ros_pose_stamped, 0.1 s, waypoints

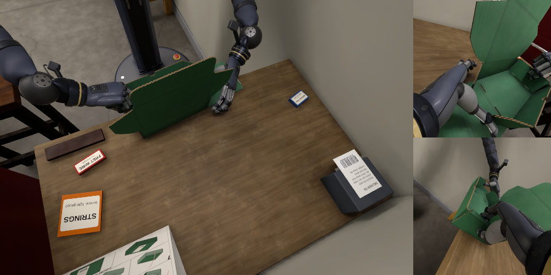R 560 -224 52, 21 24 -95, -1 97 25, 14, tips 12 35 123, 23 64 125, 6 64 124, -10 43 55, -23 42 51. L 593 20 33, -22 -82 -53, -97 26 1, 96, tips 15 36 106, 21 -130 107, 4 -131 108, -12 -131 104, -31 -125 84. Base. Camera 957 -207 631, -32 23 -92, 48 87 5
right_pose: {position: {x: 0.5602, y: -0.2236, z: 0.0522}, orientation: {x: 0.009, y: 0.987, z: 0.124, w: 0.103}}
right_gripper: {position: 0.0143}
right_thumb: {thumb_x: 0.0123, thumb_y: 0.0348, thumb_z: 0.1227}
right_index: {index_x: 0.0234, index_y: 0.0642, index_z: 0.1249}
right_middle: {middle_x: 0.0056, middle_y: 0.0639, middle_z: 0.1242}
right_ring: {ring_x: -0.0103, ring_y: 0.0433, ring_z: 0.0554}
right_little: {little_x: -0.0225, little_y: 0.0424, little_z: 0.0510}
left_pose: {position: {x: 0.5932, y: 0.0200, z: 0.0330}, orientation: {x: 0.535, y: -0.693, z: 0.292, w: 0.385}}
left_gripper: {position: 0.0960}
left_thumb: {thumb_x: 0.0152, thumb_y: 0.0365, thumb_z: 0.1061}
left_index: {index_x: 0.0210, index_y: -0.1299, index_z: 0.1069}
left_middle: {middle_x: 0.0038, middle_y: -0.1306, middle_z: 0.1079}
left_ring: {ring_x: -0.0124, ring_y: -0.1305, ring_z: 0.1044}
left_little: {little_x: -0.0309, little_y: -0.1247, little_z: 0.0837}
base: {forward: 0.0000, left: 0.0000, turn_left: 0.000}

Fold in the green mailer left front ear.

right_pose: {position: {x: 0.5602, y: -0.2230, z: 0.0471}, orientation: {x: 0.004, y: 0.988, z: 0.123, w: 0.098}}
right_gripper: {position: 0.0011}
right_thumb: {thumb_x: 0.0193, thumb_y: 0.0669, thumb_z: 0.1076}
right_index: {index_x: 0.0215, index_y: 0.0472, index_z: 0.1182}
right_middle: {middle_x: 0.0052, middle_y: 0.0459, middle_z: 0.1162}
right_ring: {ring_x: -0.0107, ring_y: 0.0428, ring_z: 0.0558}
right_little: {little_x: -0.0222, little_y: 0.0424, little_z: 0.0512}
left_pose: {position: {x: 0.5981, y: 0.0130, z: 0.0306}, orientation: {x: 0.540, y: -0.689, z: 0.293, w: 0.385}}
left_thumb: {thumb_x: 0.0139, thumb_y: 0.0364, thumb_z: 0.1063}
left_index: {index_x: 0.0208, index_y: -0.1293, index_z: 0.1082}
left_middle: {middle_x: 0.0037, middle_y: -0.1306, middle_z: 0.1078}
left_ring: {ring_x: -0.0123, ring_y: -0.1307, ring_z: 0.1043}
left_little: {little_x: -0.0308, little_y: -0.1240, little_z: 0.0844}
base: {forward: 0.0000, left: 0.0000, turn_left: -0.001}
